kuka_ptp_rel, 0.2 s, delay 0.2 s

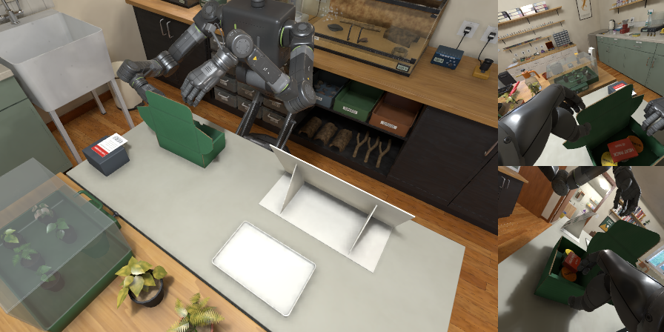R joints 49 30 -23 84 94 -82 -54, 530 -135 910, 5 40 -92, 15 90 40, 54, tips 15 11 125, 23 80 125, 6 79 125, -10 40 66, -21 39 60. L joints 78 25 -35 94 57 -86 44, 587 81 1116, 8 -43 -90, -97 15 -16, 30, tips 15 -25 124, 21 -69 125, 4 -70 125, -12 -70 121, -28 -72 110. Torso joints 249. Base. Camera 1176 644 1660, -58 -34 -75, -52 86 1

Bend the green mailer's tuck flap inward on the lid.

R: PTP_REL {A1 -0.15, A2 -0.08, A3 0.15, A4 -0.32, A5 0.33, A6 -0.25, A7 -0.98}
R: GRIP(47.2)
R: SET_thumb({thumb_x 0.0, thumb_y -1.0, thumb_z 0.0})
L: PTP_REL {A1 -0.09, A2 -0.09, A3 0.15, A4 -0.07, A5 -0.21, A6 0.05, A7 0.77}
